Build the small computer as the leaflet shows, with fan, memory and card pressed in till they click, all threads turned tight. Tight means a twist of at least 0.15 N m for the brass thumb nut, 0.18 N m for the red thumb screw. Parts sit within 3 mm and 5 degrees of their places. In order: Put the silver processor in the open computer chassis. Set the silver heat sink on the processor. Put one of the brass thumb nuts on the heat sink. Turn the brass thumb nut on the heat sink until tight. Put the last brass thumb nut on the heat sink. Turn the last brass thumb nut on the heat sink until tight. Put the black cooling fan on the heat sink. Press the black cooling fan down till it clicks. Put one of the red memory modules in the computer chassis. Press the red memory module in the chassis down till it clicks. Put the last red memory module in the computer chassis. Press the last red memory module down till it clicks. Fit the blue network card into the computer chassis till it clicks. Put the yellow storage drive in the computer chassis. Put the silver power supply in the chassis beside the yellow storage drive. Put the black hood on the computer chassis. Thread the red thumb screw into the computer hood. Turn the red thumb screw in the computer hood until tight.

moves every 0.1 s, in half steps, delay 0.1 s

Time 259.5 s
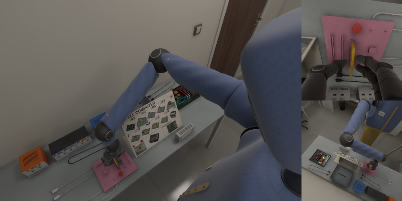C548 R437747353482597514421495440023t500477676i515522678m485522678e510617420

Rt500504500i500495500
Rt500504500i500495500m500495500
R500498497t500504500i500495500m500495500
Rt500504500i500495500m500495500
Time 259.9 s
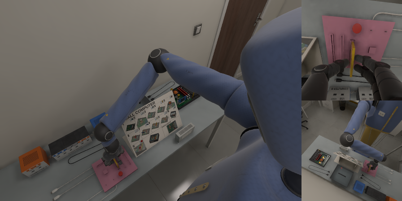C548 R437747353483597515421495439011t500482676i515516678m485516678e509617419

Rt500504500i500495500m500495500
Rt500504500i500495500m500495500
Rt500499500i500499500m500495500
Rt500506498i500495498m500496498
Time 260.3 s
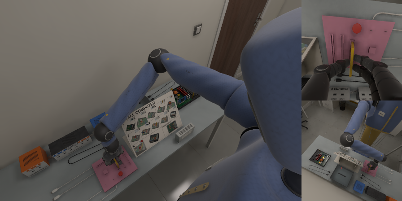C548 R437747353483597515421495439004t500485677i515512679m485512678e509617419

Rt500513494i500490495m500491495
Rt500520490i500486493m500488493
Rt500518491m500487494
Rt500518492i500486494
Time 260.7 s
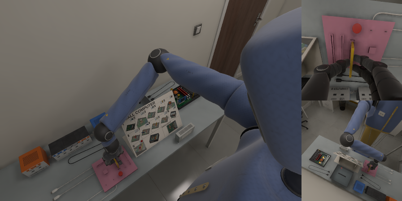C548 R437747353483597515421495439001t500487676i515511678m485510677e509617419

hold
hold
R500476497
R500452497
R500426497e502446510
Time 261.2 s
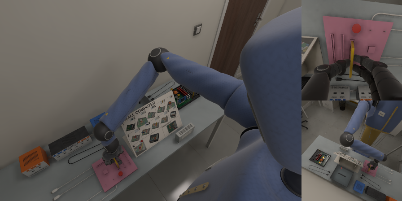C548 R437745353483597515421495439001t500487676i515511678m485511677e509616420

R500410497500500500500e504432511
R498394499
R500388500
R498394519
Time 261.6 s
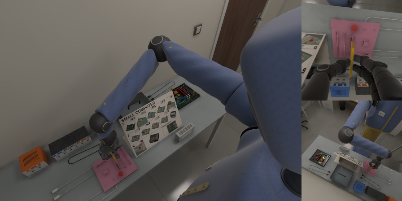C548 R437723353482597515421495439001t500487676i515511678m485511677e510602421

R497404542e535426521
R496424569e543404520
R492446589e554418523
R492466602500500500500e564460532
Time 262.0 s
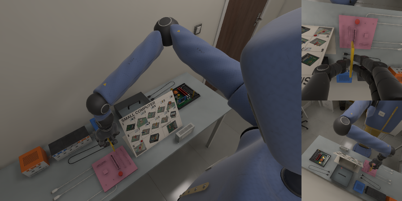C548 R436705365482597515421495439001t500487676i515511678m485511677e517584425

R493480607502500501500
R493492610
R494498609
R501498607e554506526
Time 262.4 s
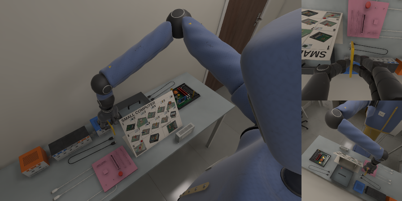C548 R434702389482597515421495439001t500487676i515511678m485511677e530579432

R510500606e557510525
R520500606503500503500e567520529
R529502604e568522527
R536500601
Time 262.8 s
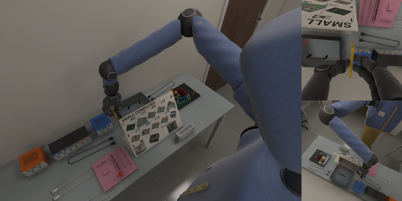C548 R436702410482597516421495439001t500487676i515511678m485511677e544580438

R541500598
R547500597
R552500594504500501500e571504517
R559500592e575500515
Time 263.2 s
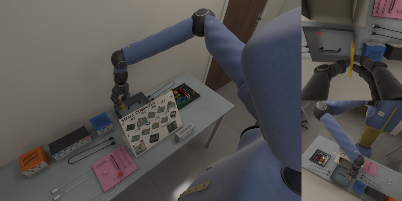C548 R445703436481597516421495439001t500487676i515511678m485511677e559583443

R562500589e577504513
R564500586502500501500e574506511
R568500584e575510509
R571500581e572508507
